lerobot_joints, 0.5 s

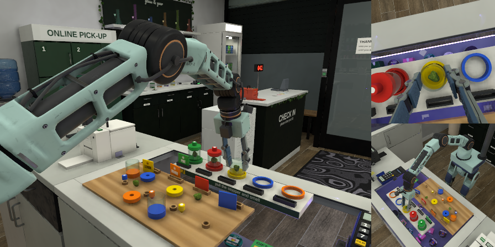R joints 4 56 20 56 -21 54 10, 762 60 74, 29 1 -96, 8 -100 1, 48. Torso joints 432. Base. Camera 53 -353 420, 72 65 -25, 67 -74 -1
{"j1.pos": 4.2, "j2.pos": 56.2, "j3.pos": 19.6, "j4.pos": 56.1, "j5.pos": -20.9, "j6.pos": 53.5, "j7.pos": 9.9, "grip.pos": 35, "t1.pos": 431.7, "forward.pos": 0.0, "left.pos": 0.0, "turn_left.pos": 0.0}

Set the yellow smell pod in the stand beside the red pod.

{"j1.pos": 4.2, "j2.pos": 56.1, "j3.pos": 19.5, "j4.pos": 56.5, "j5.pos": -21.0, "j6.pos": 53.0, "j7.pos": 10.1, "grip.pos": 46, "t1.pos": 431.6, "forward.pos": 0.0, "left.pos": 0.0, "turn_left.pos": 0.0}
